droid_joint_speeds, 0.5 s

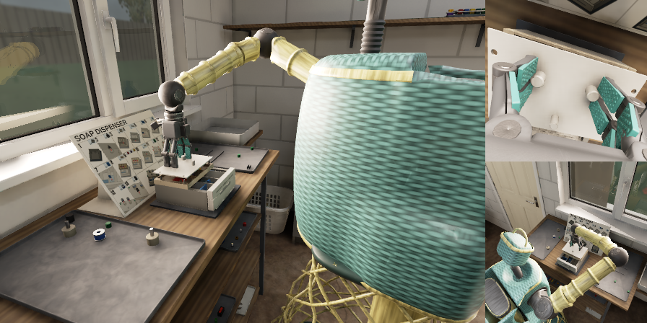R joints 115 17 67 109 -71 -69 67, 620 105 1035, 0 0 -100, 28 -96 0, 81. Torso joints 672. Base. Camera -110 729 1397, 54 -76 -37, -81 -58 -1

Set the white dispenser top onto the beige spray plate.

[0.00, 0.00, 0.00, 0.00, 0.00, 0.00, 0.00, 0.36, 0.000, 0.000, 0.000, 0.000]
